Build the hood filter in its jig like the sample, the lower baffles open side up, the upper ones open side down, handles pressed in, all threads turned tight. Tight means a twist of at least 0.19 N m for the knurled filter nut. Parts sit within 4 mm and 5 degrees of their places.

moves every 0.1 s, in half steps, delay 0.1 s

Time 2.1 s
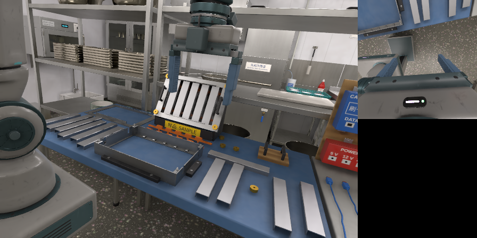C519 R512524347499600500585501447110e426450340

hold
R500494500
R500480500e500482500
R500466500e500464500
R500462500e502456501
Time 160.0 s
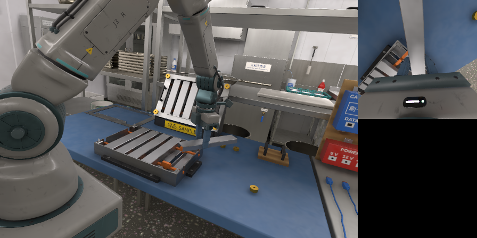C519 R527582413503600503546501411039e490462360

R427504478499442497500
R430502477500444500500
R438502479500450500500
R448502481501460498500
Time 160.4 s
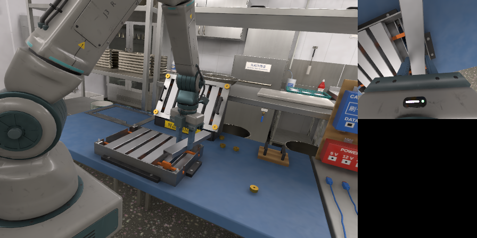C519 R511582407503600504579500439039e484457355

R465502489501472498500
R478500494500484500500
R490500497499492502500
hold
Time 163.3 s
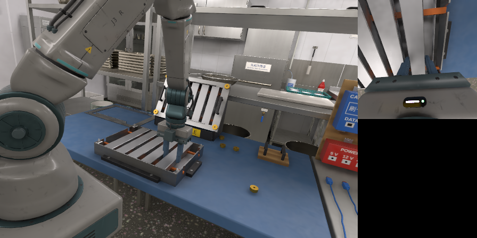C519 R504594404500600500590500456049e487461360

hold
hold
hold
R500478500
R499456502
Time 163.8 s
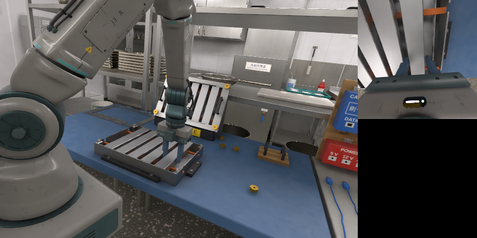C519 R504594404500600500590500456043e487461360

R486436515500492500500
R471432537500484500500
R455452560500474500500
R443480573500466500475
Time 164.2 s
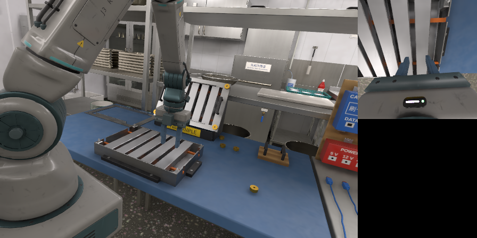C519 R500581410500600500593500463043e481455355

R439494580500464500500
R439496580500464500500
R439494580500464500500
R439494580500464500500e505524547
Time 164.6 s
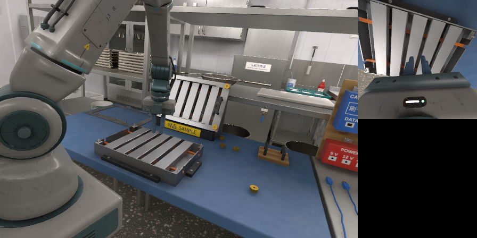C519 R486579427500600500599500490018e479457364

R438494582500464500500
R439494580500464500500
R439494580500464500500
R437494579502464501500
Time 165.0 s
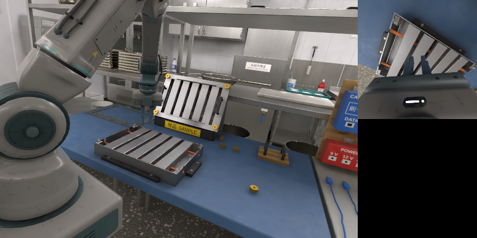C519 R473577444500600500599500517018e479462375

R439494580502464501500
R440494578500464500500
R439496580501464498500
R439496580501464498500e486544559
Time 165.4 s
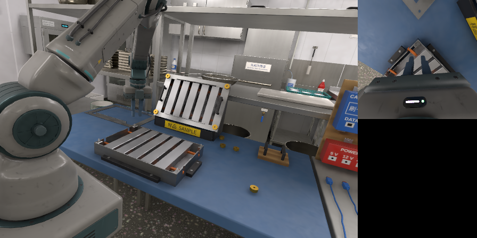C519 R459576462500600500590500543018e477470387

R440494578500464500500
R440494578502464501500
R439494580502464501500
R439494580501464498500
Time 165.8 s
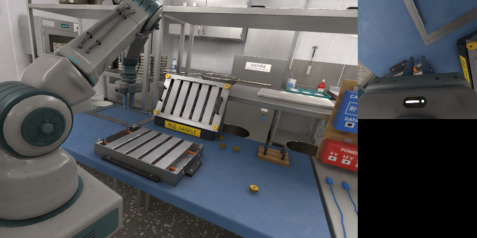C519 R446575479500600500575500566018e472480400

R440494578501464498500
R439494575502466501500
R450494565502470501500
R461496554501476498500
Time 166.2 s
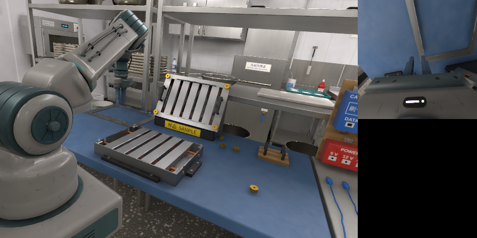C519 R433574496500600500555500584018e462493413

R473498538501484498500
R482498522502490501500
R494498510
R498498503
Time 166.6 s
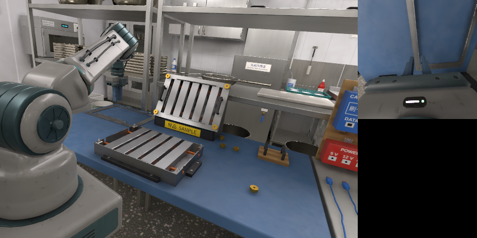C519 R427573503500600500545500589018e453502419

hold
hold
hold
R492522505
R483550509498498499500
